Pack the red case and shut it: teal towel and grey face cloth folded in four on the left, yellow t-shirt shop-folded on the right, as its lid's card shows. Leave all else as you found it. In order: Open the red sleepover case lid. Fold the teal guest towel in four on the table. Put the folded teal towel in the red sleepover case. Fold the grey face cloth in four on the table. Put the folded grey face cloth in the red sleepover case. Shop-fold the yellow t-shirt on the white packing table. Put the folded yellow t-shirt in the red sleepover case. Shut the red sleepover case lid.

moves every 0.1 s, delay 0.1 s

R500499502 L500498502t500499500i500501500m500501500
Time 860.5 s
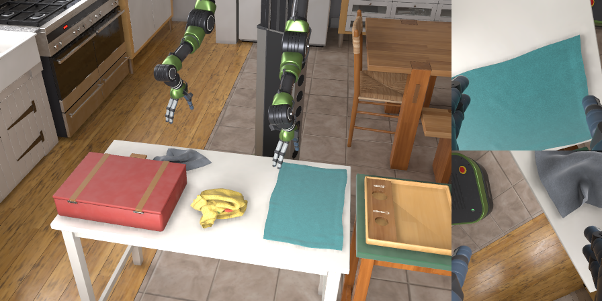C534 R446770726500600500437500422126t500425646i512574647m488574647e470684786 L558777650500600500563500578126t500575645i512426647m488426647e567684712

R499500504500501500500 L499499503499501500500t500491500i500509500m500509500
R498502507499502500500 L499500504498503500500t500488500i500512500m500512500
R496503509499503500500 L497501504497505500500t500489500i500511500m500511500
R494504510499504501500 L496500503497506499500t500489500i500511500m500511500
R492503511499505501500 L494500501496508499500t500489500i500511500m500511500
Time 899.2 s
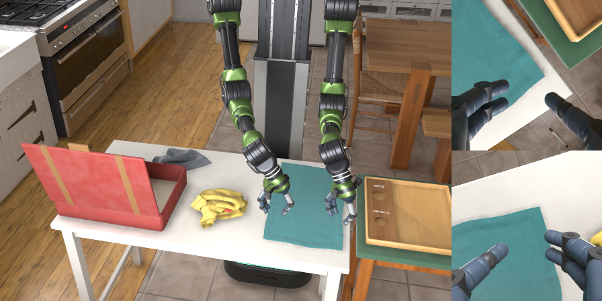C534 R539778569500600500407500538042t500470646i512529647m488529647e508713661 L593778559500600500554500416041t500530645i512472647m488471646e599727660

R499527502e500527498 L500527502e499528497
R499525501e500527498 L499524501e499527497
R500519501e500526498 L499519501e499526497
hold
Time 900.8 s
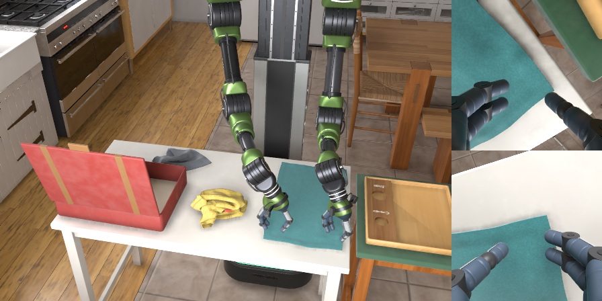C534 R540797568500600500407500538042t500470646i512529647m488529647e508725659 L592797559500600500554500416041t500530645i512472647m488471646e598740660

R500520499 L496520500
R500513500 L497513500
R500507501500500500500 L498507501
hold
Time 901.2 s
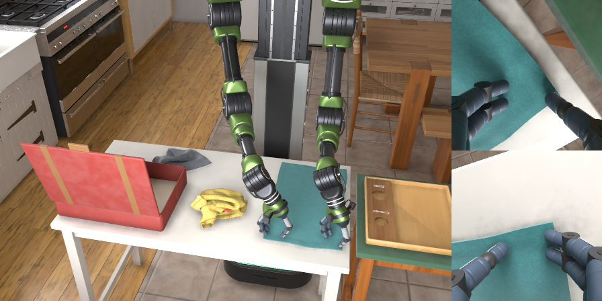C534 R540803567501600500408500539042t500470646i512529647m488529647e509722656 L591803559500600501554501416041t500530645i512472646m488471646e598739658

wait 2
Li500499500
hold
L500501501
R499501502
L500502501t500501501
R499502502t500499500 Lm500499501
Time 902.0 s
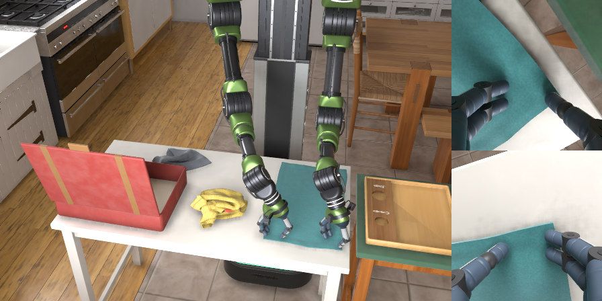C534 R540803567500600500408500538042t500470646i512529647m488529647e509722656 L591804559500600501554500416041t500530646i512472646m488471646e598739658

L499502501
Li500498501
hold
Rm500501500 L500503501t500501500
R500502501i500501500
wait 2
Lm500498500
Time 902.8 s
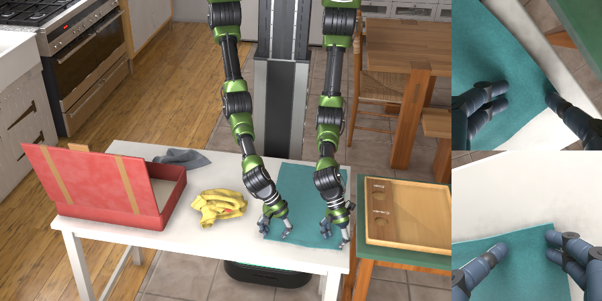C534 R540804567500600500408500538042t500470645i512529646m488529646e509721655 L591804559500600501554500416041t500530646i512471647m488471647e598739658

hold
Lt500501499
L499502501
Lt500501500
Rt500503500i500496500m500497500 Lt500497500i500503500m500503500
R499502502t500504500m500496500 Li500505500m500504500
Rt500505500i500495500 Lt500496500m500504500
Rt500504500i500495500m500496500 L500503501t500496500i500505500m500504500
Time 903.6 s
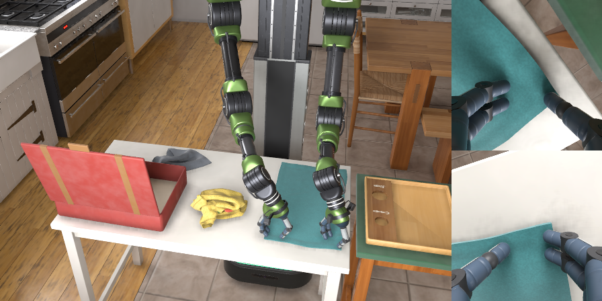C534 R540804567500600500408500538036t500473645i512526646m488527646e509721655 L591804559500600501554501416037t500528645i512474646m488473646e598739658

Rt500505500i500495500m500496500 Lt500496500i500505500m500504500
Ri500495500m500496500 L501502501t500496500i500505500m500504500
Rt500505500i500495500m500496500 Lt500496500m500504500
R499503502t500505500i500496500m500496500 Lt500496500i500504500m500504500
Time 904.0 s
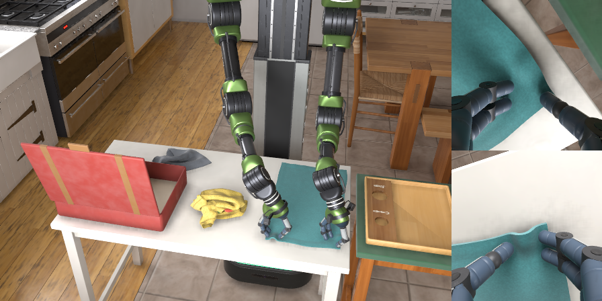C534 R540804567500600500408500538028t500477645i512521646m488523646e509721655 L591804559500600501554501416029t500523645i512478646m488476646e598739658

Rt500505500i500496500m500496500 Lt500496500i500504500m500504500
Rt500505500i500496500m500496501 Lt500496500i500504500m500504500
Rt500505500i500496500 Li500504500m500499500
Rt500501499i500496500m500496500 Lt500497500i500504500m500499500
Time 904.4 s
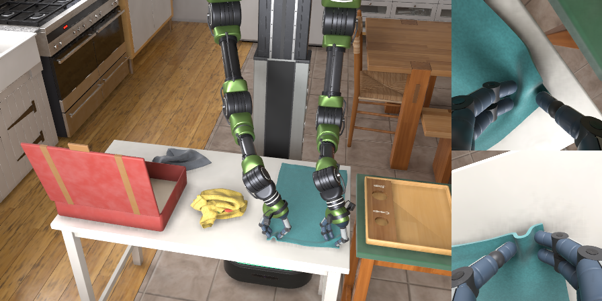C534 R540804567501600500408501538020t500480646i512516646m488519647e509721655 L591804559500600501554501416022t500518645i512481646m488477646e598739658

Ri500496500m500495500 L501503501t500497500i500504500
Ri500496500m500495500 Lt500497500i500505500
R499502502t500499500i500496500m500496500 Lt500497500
Ri500496500m500496500 L500502501t500497500i500505500
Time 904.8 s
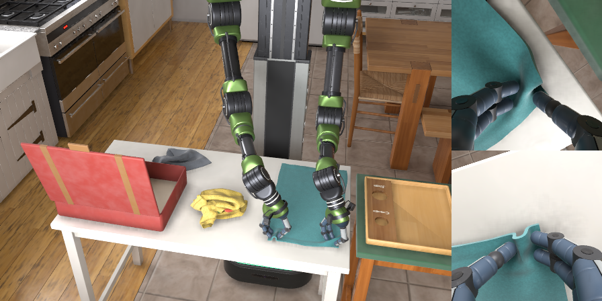C534 R540804567501600500408501538017t500479645i512513646m488514646e509721655 L591804559500600501554501416018t500515645i512483647m488477646e598739658

R500502502i500496500m500496500 Lt500497501i500505500
Ri500495500m500496500 Lt500497501i500500499
R500503502i500495500m500496500 Lt500496501i500499500
Ri500495500m500496500 L501503501t500495500
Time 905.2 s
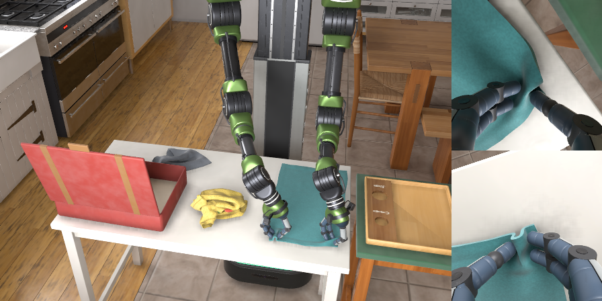C534 R540804567500600500408500538013t500479645i512508647m488510646e509721655 L591804559500600501554501416014t500512646i512484646m488477646e597739658

Ri500495500m500496501 Lt500494499
Ri500494500m500496501 Lt500494499
R500502503i500494499m500496500 Lt500495500
Ri500498499m500495500 Lt500496500
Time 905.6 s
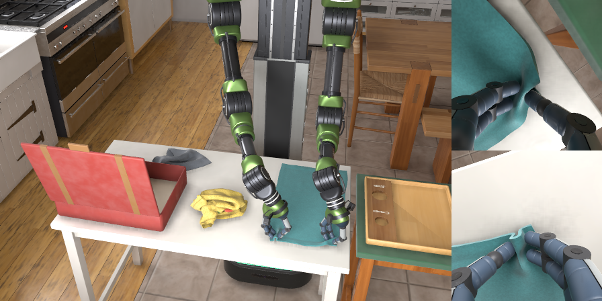C534 R540804567500600500408500538009t500478645i512504647m488505647e509721655 L591804559500600500554500416008t500505645i512484646m488477646e598739658

Rt500506498i500494497m500496498 Lt500496498i500504499m500504499
Rt500517493i500487493m500488493 Lt500485491i500514495m500514496
Rt500527487i500479488m500481489 Lt500476483i500522490m500522492
R499502502t500529486i500478487m500480488 Lt500474481i500524489m500523491
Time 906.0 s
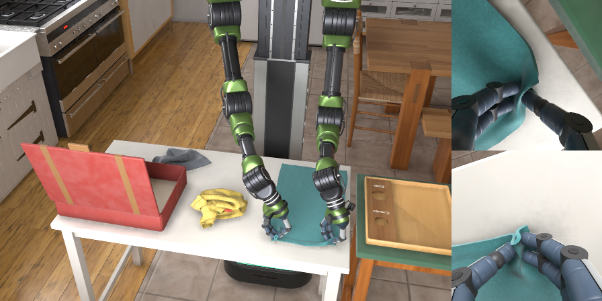C534 R540804567501600500408500538003t500481644i512501646m488501645e509721655 L591804559500600501554501416003t500502644i512484646m488480645e598739658

Rt500528486 Lt500475482i500524490m500521492
R499502502
R499503502
L501502501
hold
L501503501
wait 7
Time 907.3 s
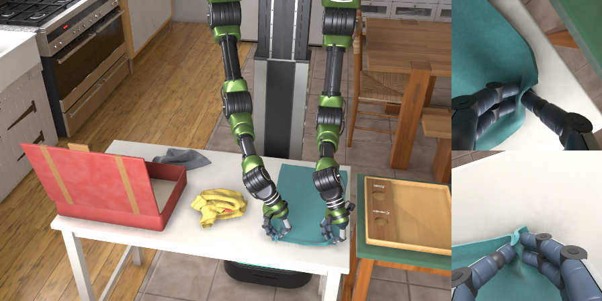C534 R540804567501600500408501538002t500481644i512501645m488500644e509721655 L591804559500600501554501416002t500502644i512484645m488481645e598739658

hold
hold
L501502501
hold
hold
L501503501
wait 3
L501502501
hold
hold
L501503501
hold
hold
R499500503 L500499502
R500495504 L500495503
R502489505 L500489505499499499500
R504482507 L500482507
R505474510500500501500 L500474511499498499500
